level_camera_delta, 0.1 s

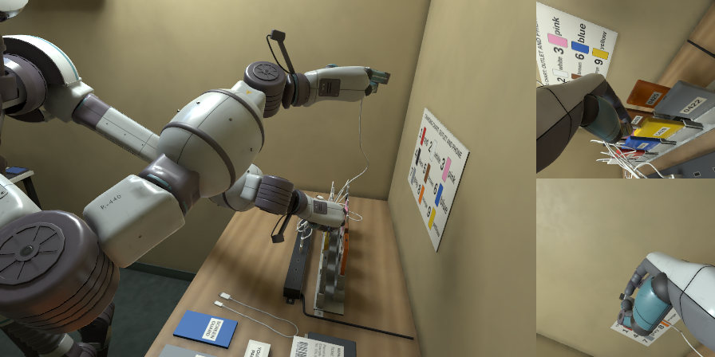R 222 90 716, 63 1 78, 78 1 -63, 2, tips 24 42 133, 27 73 135, 9 55 79. L 187 521 750, 24 76 60, -97 18 16, 0, tips 21 -45 153, 26 -64 155, 9 -55 85. Base. Camera 718, 1 44 90, 100 -2 0

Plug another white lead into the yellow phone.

R501501500500500500498t501508496i501492495m500500500 L500506502500499499500t502495499i501507498m500500501 B500500500
